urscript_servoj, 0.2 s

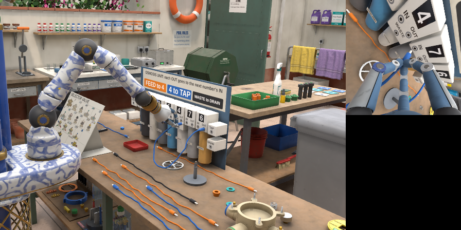R joints 18 27 -5 110 111 22 -65, 660 -153 214, 80 3 -61, 33 -86 39, 2, tips 0 -9 146, 6 4 144, -9 7 147. Torso joints 517. Base. Camera -481 -1533 741, 61 75 -26, 78 -62 4
servoj([0.3171, 0.4752, -0.0803, 1.9250, 1.9300, 0.3861, -1.1432])
rq_move(252)
set_thumb([0.000, -0.009, 0.146])
set_index([0.006, 0.004, 0.144])
set_middle([-0.009, 0.007, 0.147])
set_torso([0.517])
set_base([0.000, 0.000, 0.0000])

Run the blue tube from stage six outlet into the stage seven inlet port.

servoj([0.2380, 0.4813, -0.1278, 1.9346, 2.1531, 0.3522, -1.2768])
rq_move(255)
set_thumb([0.000, -0.004, 0.144])
set_index([0.005, 0.003, 0.144])
set_middle([-0.002, 0.001, 0.144])
set_base([0.000, 0.000, 0.0001])
